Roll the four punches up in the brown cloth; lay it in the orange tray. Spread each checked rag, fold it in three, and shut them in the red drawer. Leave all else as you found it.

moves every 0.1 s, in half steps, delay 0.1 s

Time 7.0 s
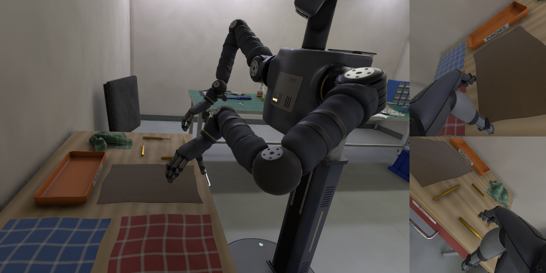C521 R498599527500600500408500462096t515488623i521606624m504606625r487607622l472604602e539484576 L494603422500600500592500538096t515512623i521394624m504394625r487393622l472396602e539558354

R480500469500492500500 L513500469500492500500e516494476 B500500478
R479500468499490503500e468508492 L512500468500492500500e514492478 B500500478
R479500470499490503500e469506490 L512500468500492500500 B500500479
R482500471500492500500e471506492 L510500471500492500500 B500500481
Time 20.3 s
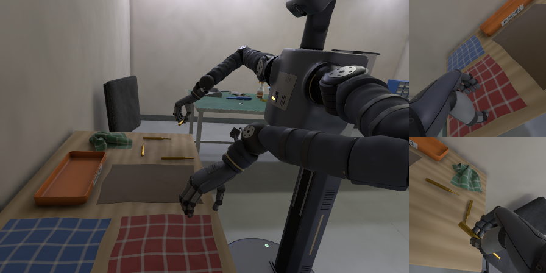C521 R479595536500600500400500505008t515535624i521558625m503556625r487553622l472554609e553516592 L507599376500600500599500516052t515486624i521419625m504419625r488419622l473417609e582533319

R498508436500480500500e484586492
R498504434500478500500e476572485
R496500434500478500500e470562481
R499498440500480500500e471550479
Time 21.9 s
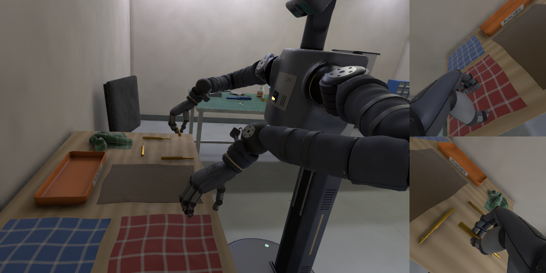C521 R478596506500600500405500470008t515535624i521558625m504556625r487553622l472554609e541548585 L507599376500600500599500516052t515486624i521419625m504419625r488419622l473417609e582533319

R517506392
R515508396
R516508404
R516508410
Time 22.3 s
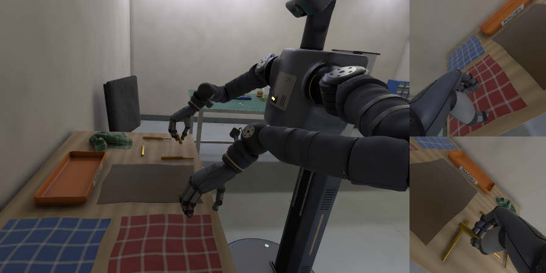C521 R481598488500600500404500470008t514535624i521558625m504556625r487553622l472554609e530566569 L507599376500600500599500516052t515486624i521419625m504419625r488419622l473417609e582533319

R514512416e462540419
R512512420t499516495r501497499
R512512426
R512514430
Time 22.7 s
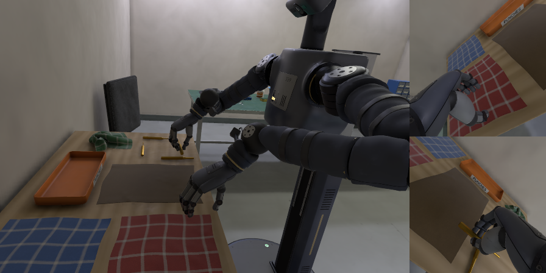C521 R485600467500600500404500470008t515534624i521558625m504556625r487553622l472554609e521576550 L507599376500600500599500516052t515486624i521419625m504419625r488419622l473417609e582533319

R510516436
R509516442
R507514448
R507514454
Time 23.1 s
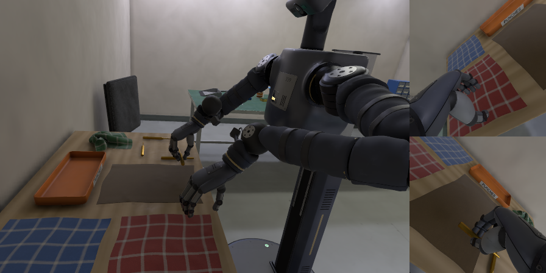C521 R487603454500600500404500470008t515534625i521558625m504556625r488553622l472554609e518581536 L507599376500600500599500516052t515486624i521419625m504419625r488419622l473417609e582533319

R505516458
R507520462e497506468
R505522466
R505522470
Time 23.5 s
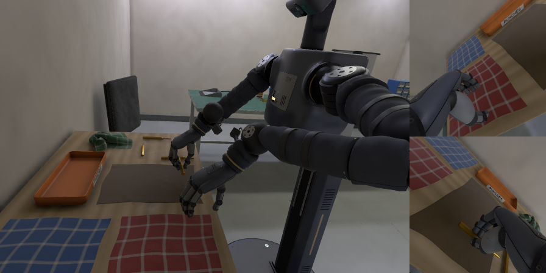C521 R488608443500600500404500470008t515534625i521558625m504556625r488552622l472554609e518584527 L507599376500600500599500516052t515486624i521419625m504419625r488419622l473417609e582533319

R505524474
R502524480
R502514488
hold
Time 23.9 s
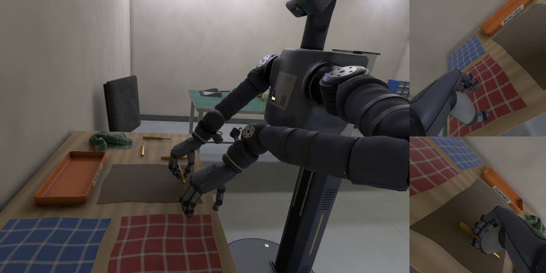C521 R489613437500600500404500470008t515534625i521558625m504556625r488552622l472554609e519585523 L507599376500600500599500516052t515486624i521419625m504419625r488419622l473417609e582533319

hold
Rt500517494
R500500500
R500510500
R500520502
